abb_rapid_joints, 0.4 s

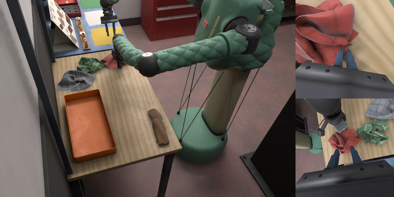R joints 92 73 -100 112 -66 64 -59, 679 -364 1030, 0 53 -85, 100 0 0, 34. L joints 86 6 -108 94 84 -72 116, 660 -215 864, 0 0 -100, -45 89 0, 12. Torso joints 732. Base. Camera 967 1176 2011, -25 -65 -72, -95 31 5
T_ROB_R: MoveAbsJ [92.0,73.4,-99.8,112.3,-65.9,63.5,-59.3], vmax, fine, tool0;
T_ROB_R: g_MoveTo 34.5;
T_ROB_L: MoveAbsJ [86.3,6.0,-107.9,94.2,84.1,-71.7,116.5], vmax, fine, tool0;
T_ROB_L: g_MoveTo 11.5;
Set_torso [732.5];
Set_base [0.0,0.0,0.0];

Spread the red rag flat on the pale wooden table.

T_ROB_L: MoveAbsJ [86.1,5.4,-107.8,93.2,84.3,-71.9,116.1], vmax, fine, tool0;
T_ROB_L: g_MoveTo 5.6;
